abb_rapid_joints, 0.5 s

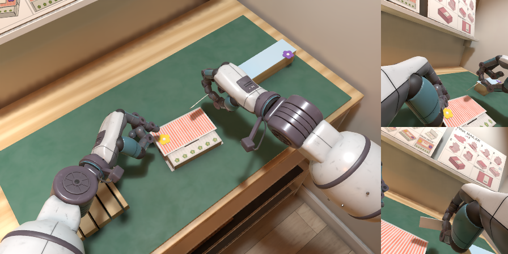R joints 14 12 -12 115 -11 -42 29, 699 -159 913, 60 8 -79, 80 -9 60, 0, tips 23 49 133, 28 65 136, 9 55 79. L joints 61 43 -73 89 126 -15 -20, 708 12 892, -9 -78 -62, -91 32 -27, 0, tips 30 -54 100, 26 -59 153, 9 -54 93. Torso joints 536. Base. Camera 301 190 1579, 44 -31 -84, -61 -79 -2
T_ROB_R: MoveAbsJ [14.3,11.9,-11.6,115.5,-10.5,-41.7,29.3], vmax, fine, tool0;
T_ROB_R: g_MoveTo 0.0;
T_ROB_R: Set_thumb [23.4,49.2,133.3];
T_ROB_R: Set_index [27.7,64.8,135.7];
T_ROB_R: Set_middle [8.7,55.4,79.1];
T_ROB_L: MoveAbsJ [61.4,43.2,-73.4,89.5,126.4,-14.8,-19.5], vmax, fine, tool0;
T_ROB_L: g_MoveTo 0.0;
T_ROB_L: Set_thumb [29.8,-53.8,100.0];
T_ROB_L: Set_index [26.0,-59.4,153.5];
T_ROB_L: Set_middle [8.8,-54.3,92.9];
Set_torso [536.4];
Set_base [0.0,0.0,0.0];

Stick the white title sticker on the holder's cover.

T_ROB_R: MoveAbsJ [16.4,12.1,-20.5,112.3,-21.4,-42.5,41.8], vmax, fine, tool0;
T_ROB_R: Set_thumb [26.8,63.1,125.2];
T_ROB_R: Set_index [30.1,53.3,128.7];
T_ROB_R: Set_middle [8.7,55.5,79.4];
T_ROB_L: Set_thumb [29.9,-54.8,99.6];
T_ROB_L: Set_index [25.8,-60.4,153.6];
T_ROB_L: Set_middle [8.8,-54.3,92.8];
Set_base [-0.1,0.0,0.0];
